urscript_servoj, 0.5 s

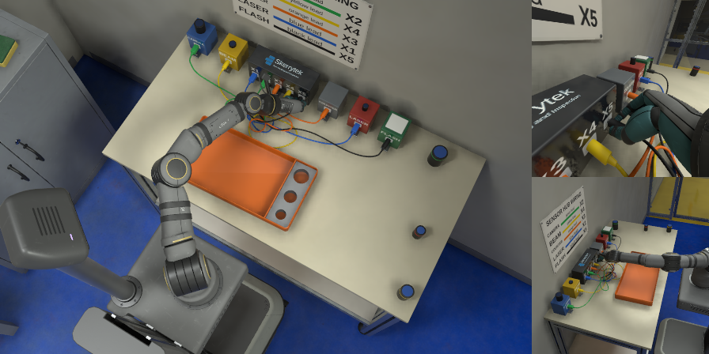R joints -47 73 -64 70 20 32 111, 695 24 44, 64 7 -77, 12 -99 0, 2, tips 12 30 104, 13 51 105, 6 38 52. Torso joints 531. Base. Camera -41 -343 1619, 28 20 -94, 50 -87 -3
servoj([-0.8141, 1.2729, -1.1166, 1.2175, 0.3516, 0.5614, 1.9407])
rq_move(249)
set_thumb([0.012, 0.030, 0.104])
set_index([0.013, 0.051, 0.105])
set_middle([0.006, 0.038, 0.052])
set_torso([0.531])
set_base([0.000, 0.000, 0.0000])

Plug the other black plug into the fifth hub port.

servoj([-0.8285, 1.2591, -1.1151, 1.2537, 0.3520, 0.5343, 1.9318])
rq_move(246)
set_thumb([0.012, 0.029, 0.104])
set_index([0.013, 0.052, 0.105])
set_base([0.000, 0.000, 0.0001])
